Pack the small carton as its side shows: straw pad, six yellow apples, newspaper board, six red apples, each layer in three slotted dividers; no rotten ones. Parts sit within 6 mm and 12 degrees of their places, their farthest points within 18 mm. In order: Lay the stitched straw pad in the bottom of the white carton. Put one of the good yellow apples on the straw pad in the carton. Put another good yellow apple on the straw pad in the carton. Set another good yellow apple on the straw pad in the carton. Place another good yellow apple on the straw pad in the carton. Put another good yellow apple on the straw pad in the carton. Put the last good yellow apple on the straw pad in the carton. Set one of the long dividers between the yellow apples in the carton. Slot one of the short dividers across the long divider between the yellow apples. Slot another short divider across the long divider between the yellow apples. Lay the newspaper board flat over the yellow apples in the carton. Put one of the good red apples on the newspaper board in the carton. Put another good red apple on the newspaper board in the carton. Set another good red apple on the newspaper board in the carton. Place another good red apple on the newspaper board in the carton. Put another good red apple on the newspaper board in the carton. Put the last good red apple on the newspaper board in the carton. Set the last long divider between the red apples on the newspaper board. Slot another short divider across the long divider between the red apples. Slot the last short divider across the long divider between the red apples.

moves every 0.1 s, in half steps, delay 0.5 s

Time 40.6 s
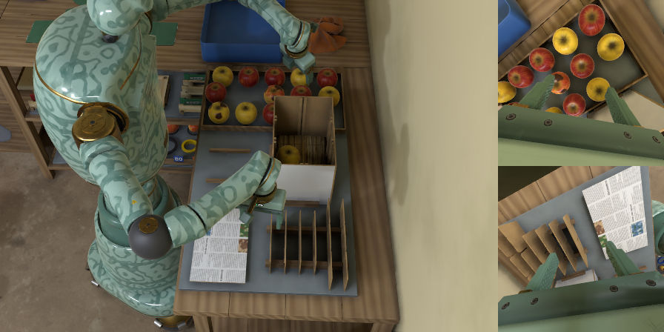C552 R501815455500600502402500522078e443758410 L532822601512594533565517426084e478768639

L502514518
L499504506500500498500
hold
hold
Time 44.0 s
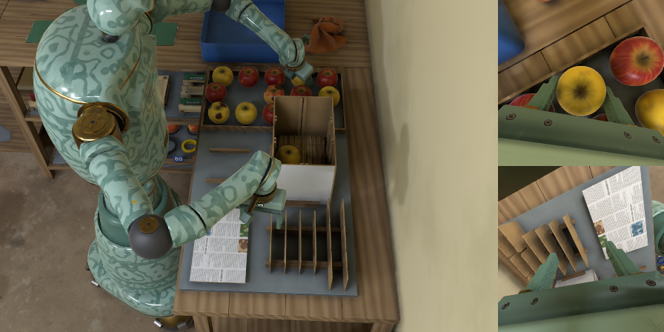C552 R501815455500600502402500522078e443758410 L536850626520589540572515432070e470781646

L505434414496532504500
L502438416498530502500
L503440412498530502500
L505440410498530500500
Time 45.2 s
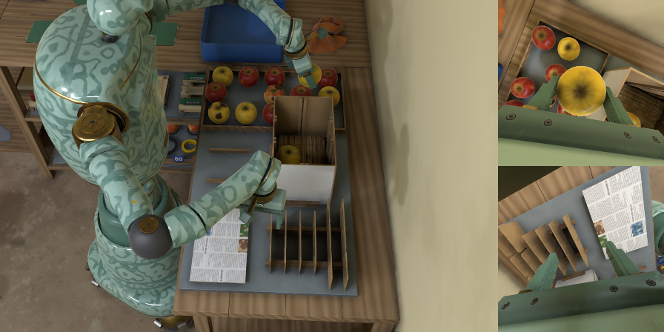C552 R501815455500600501402500522078e444758410 L540807577535593515512512401070e484764628

L503518408499528494500
L502524420501524494500
L502520444501518494500
L499514468500510496500
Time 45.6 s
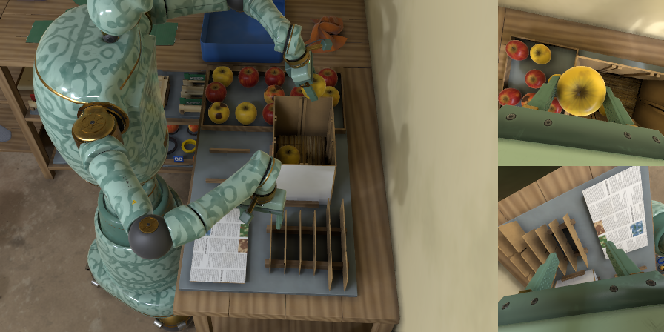C552 R501815455500600501402500522078e444758410 L541800555540592507489512401070e488762613

L499506488
hold
hold
hold
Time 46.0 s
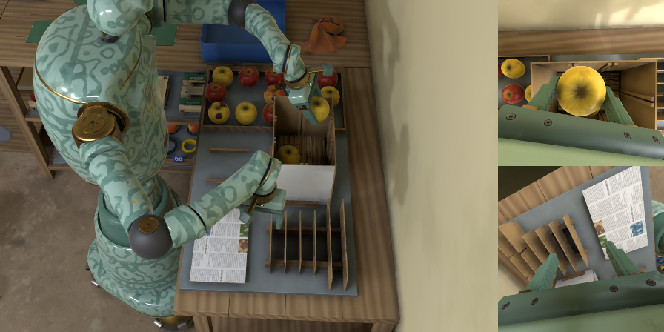C552 R501815455500600501402500522078e444758410 L542804536544590499470514406070e489766600

L498500500
hold
L498500500
hold
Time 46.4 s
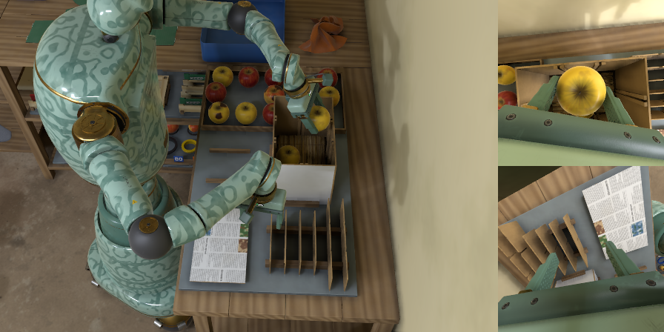C552 R501815455500600502402500522078e443758410 L542805533545590498468514406070e489767599

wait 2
L494510501
L490526503
L485554505
L485578505
L494594501
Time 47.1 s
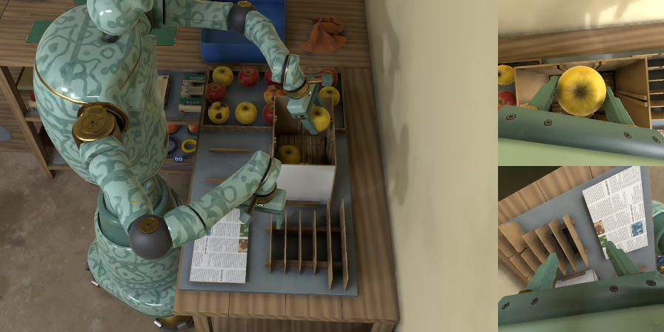C552 R501815455500600502402500522078e443758410 L542806533545590498468514406070e489767599

L504602500
L514604501
L520598502
L518578502
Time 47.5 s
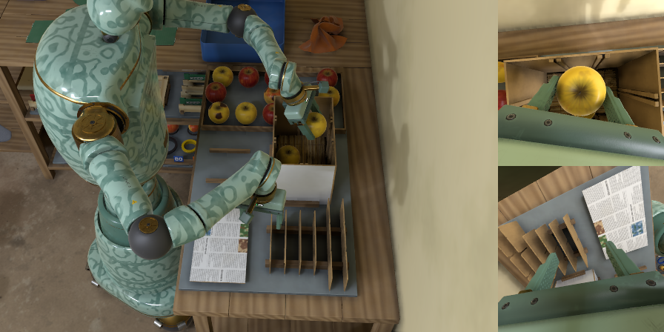C552 R501815455500600502402500522078e443758410 L539817534545590498468514406070e488774601

L512558501
L506538501500500498500
L502524500
L500510500
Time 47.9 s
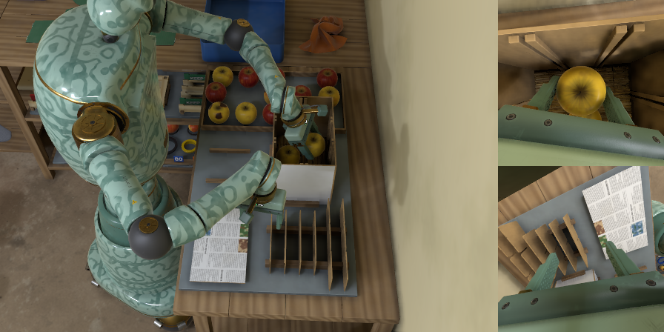C552 R501815455500600502402500522078e443758410 L542840534544590499468514406070e485785598

hold
hold
hold
hold
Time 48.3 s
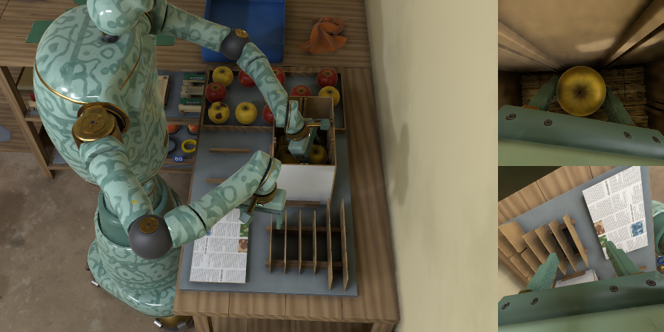C552 R501815455500600502402500522078e443758410 L544850534545589499468515406070e483790596

hold
L500498500500500500500
hold
hold
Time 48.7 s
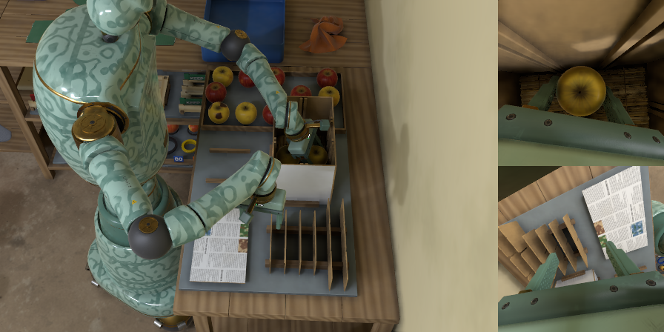C552 R501815455500600502402500522078e443758410 L544850534545589499468515406070e483790596

hold
L498500500500500500506
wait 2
L496492502
L490482501500500502500
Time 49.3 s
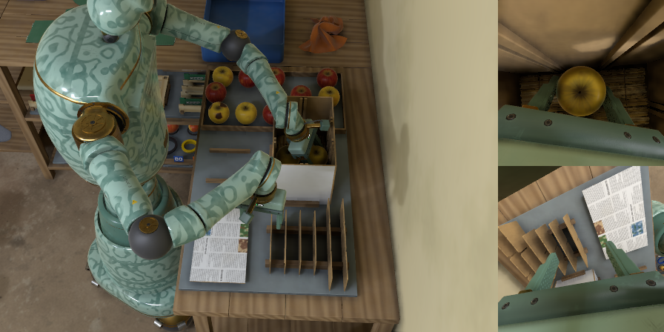C552 R501815455500600502402500522078e443758410 L544850534545589499468515407070e483790596

L482470502
L476456502500500500508
L476442504500504504500
L473430505501510512500
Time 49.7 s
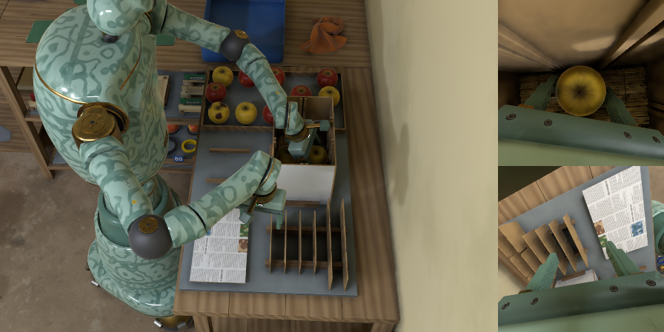C552 R501815455500600502402500522078e443758410 L544850534545589499468515407076e483790596

L468418515502512516500
L463410525502514518500
L458414538500516520500
L453420550500516520500
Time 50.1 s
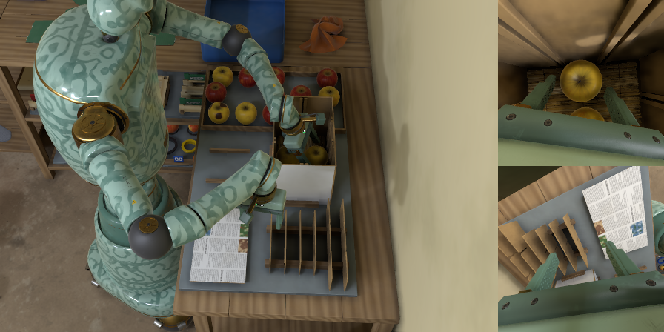C552 R501815455500600502402500522078e443758410 L539840534544590498466514407084e485786600

L450428559500516520500
L447440569500516522500
L446460575500516520500
L444480581500516520500
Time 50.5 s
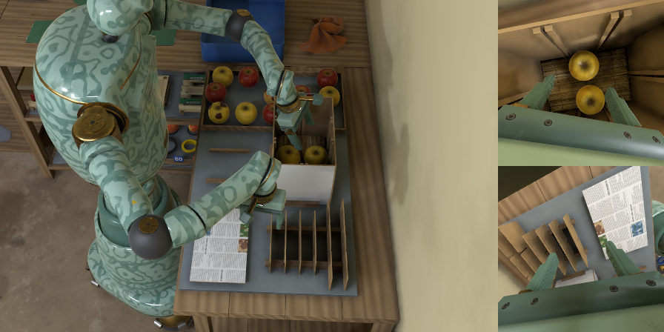C552 R501815455500600502402500522078e443758410 L531822539532595494455510411084e487777609

L444510577498516520500
L447536571496516520500
L447558567496516520500
L448570563496516520500
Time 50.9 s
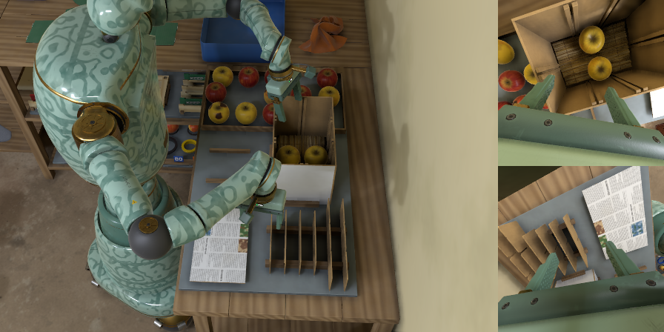C552 R501815455500600502402500522078e443758410 L520809554518598491444502417084e485769624

L450572561496516518500
L452570562494518518500
L454564560494516518500
L458556554495514514500
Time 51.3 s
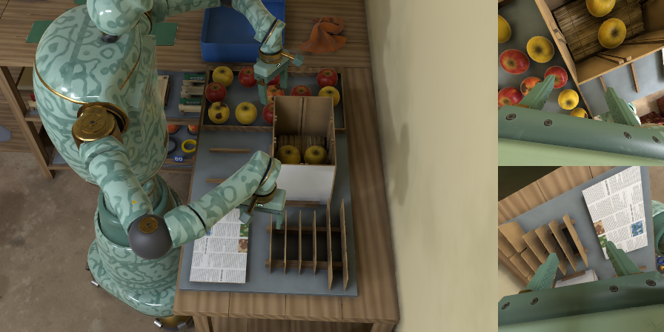C552 R501815455500600502402500522078e443758410 L508816570503599487434492425084e476773640

L470542539497510510500
L482526524497506508500
L491512513
hold
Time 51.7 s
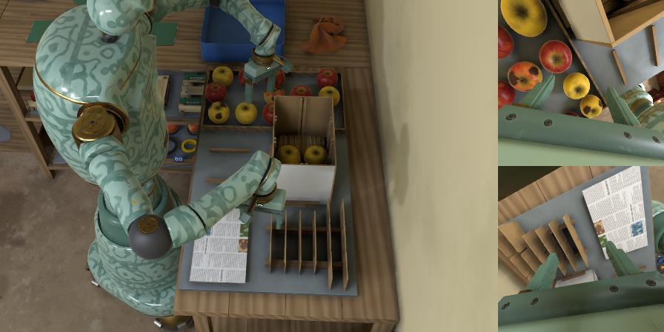C552 R501815455500600502402500522078e443758410 L498831583487598484427480434084e465782651

hold
hold
hold
hold
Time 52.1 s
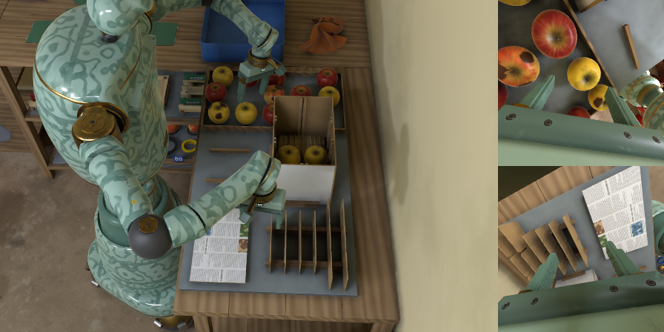C552 R501815455500600502402500522078e443758410 L493838589481596482425474439084e459784656

hold
L500498498
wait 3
L496508498
L492520495
L485538490
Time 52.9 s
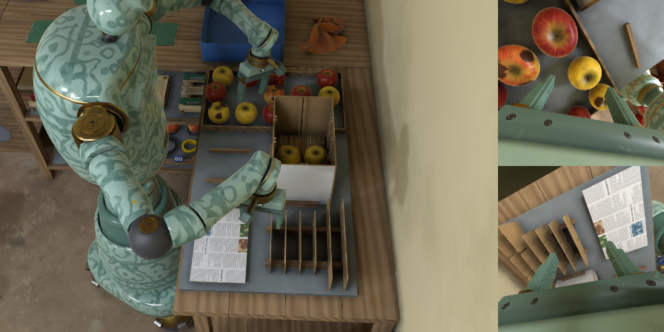C552 R501815455500600502402500522078e443758410 L493838589481596482425474439084e459784655

L481552486
L483554484
L487548487
L491538493
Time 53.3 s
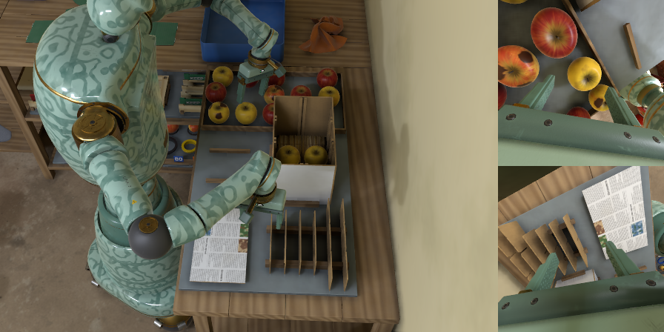C552 R501815455500600502402500522078e443758410 L492840589481597482425474439084e459785655

L494524495
L496512498
hold
hold
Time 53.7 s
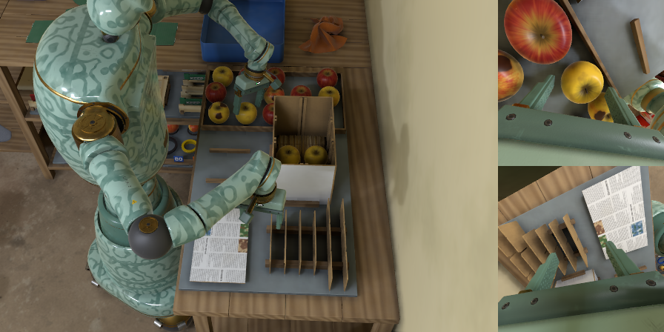C552 R501815455500600502402500522078e443758410 L489851586480596482425474439084e458792653

hold
L500498500500500500484
hold
hold
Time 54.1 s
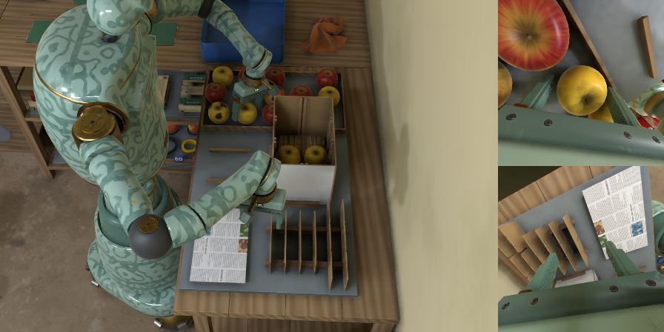C552 R501815455500600502402500522078e443758410 L488855585481596482425474439084e457793652

hold
L498492500
L500480500
L502456498
L505428492500498500500
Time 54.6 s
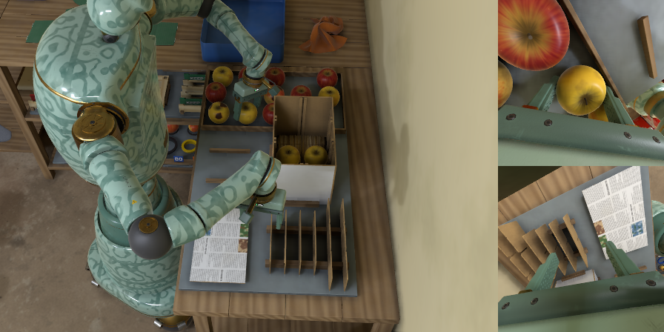C552 R501815455500600502402500522078e443758410 L488855585481596482425474439070e457793652

L508410485
L515402475500498500500
L522400464
L524404456500498502500
L527408448
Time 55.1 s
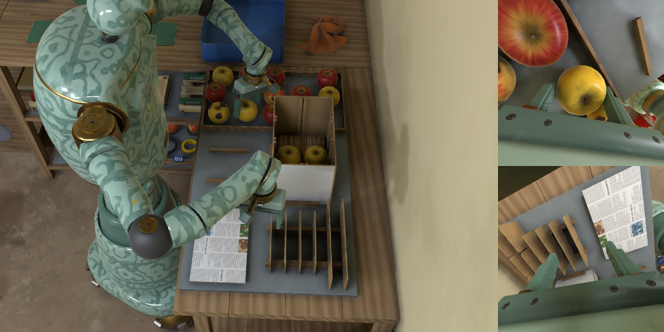C552 R501815455500600502402500522078e443758410 L489848585481597482425474439070e459789653

L530414441500498500500
L533420433
L533428427500498500500
L536438419500496500500
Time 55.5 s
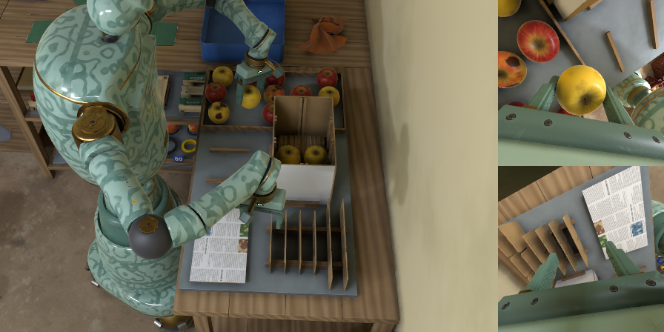C552 R501815455500600501402500522078e443758410 L493827578482597482426474438070e468779649

L537448413
L537462409500498498500
L540476403500498498500
L540492403
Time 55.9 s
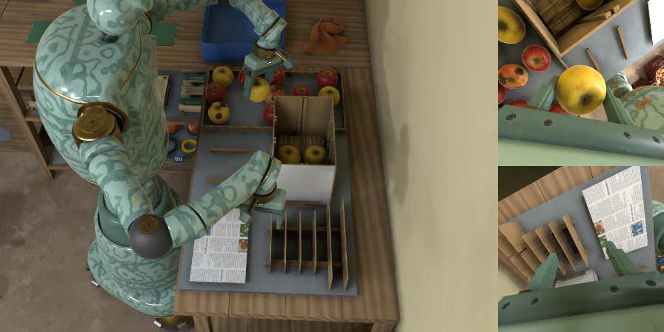C552 R501815455500600501402500522078e444758410 L500808565481597482427474436070e480768635

L542510404498496500500
L539524407
L536534417498498498500
L530534437
